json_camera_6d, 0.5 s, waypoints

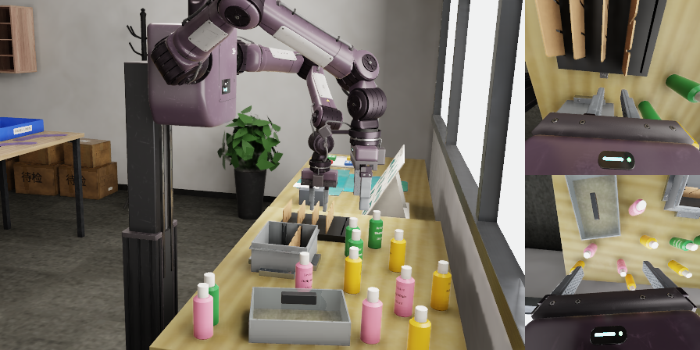R 219 49 1269, -2 97 23, 5 -23 97, 110. L 179 102 1820, -1 97 23, 97 7 -22, 30. Base. Camera 624, 2 -97 -23
{"right": {"position": [0.219, 0.049, 1.269], "rotation": [-0.998, -0.030, 0.049, 0.054, -0.228, 0.972], "gripper": 0.110}, "left": {"position": [0.179, 0.102, 1.820], "rotation": [0.231, -0.225, 0.947, 0.973, 0.067, -0.221], "gripper": 0.030}, "base": [0.000, 0.000, 0.000]}

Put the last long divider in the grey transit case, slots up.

{"right": {"position": [0.220, 0.049, 1.270], "rotation": [-0.998, -0.030, 0.049, 0.054, -0.226, 0.973], "gripper": 0.110}, "left": {"position": [0.233, 0.085, 1.935], "rotation": [0.231, -0.220, 0.948, 0.973, 0.076, -0.219], "gripper": 0.030}, "base": [0.000, 0.000, 0.000]}
